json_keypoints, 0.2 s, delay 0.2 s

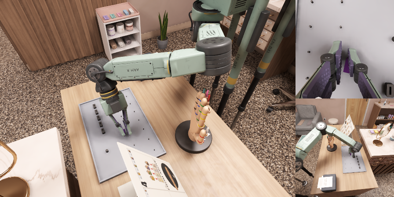R 720 189 41, -5 47 -88, 100 -3 -8, 10. Base. Camera 815 594 658, -30 -61 -74, -88 47 -3
{"arm": {"points": [726.8, 132.1, 147.1, 705.4, 189.1, 42.6, 735.2, 188.3, 40.3]}, "base": [0.0, 0.0, 0.000]}

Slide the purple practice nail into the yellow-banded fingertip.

{"arm": {"points": [730.3, 131.0, 137.2, 708.9, 187.9, 32.6, 738.8, 187.1, 30.4]}, "base": [-0.1, 0.1, 0.000]}
